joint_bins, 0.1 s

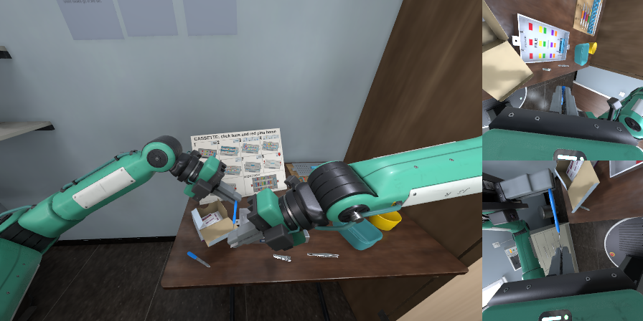R joints 125 46 -106 143 -78 28 -77, 344 -1 996, 7 76 -64, -5 -64 -77, 2. L joints 75 38 -57 120 103 -67 -105, 464 0 992, -5 -77 -64, -6 -64 77, 5. Torso joints 479. Base. Camera 145 -3 1295, 86 -3 -50, -4 -100 0

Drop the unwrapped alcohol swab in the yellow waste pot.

129 135 132 128 141 134 118 12 128 128 128 128 128 128 128 1 127 128 128 128
